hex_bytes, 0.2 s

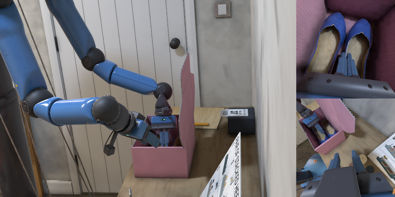R -51 577 1220, 46 70 54, 76 1 -65, 36. L -9 768 1542, -5 85 -52, -99 0 10, 4. Base. Camera 801, -3 34 94, 100 10 0

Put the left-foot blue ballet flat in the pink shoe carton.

8008008008008008009EC800800800800800800CE4800800800
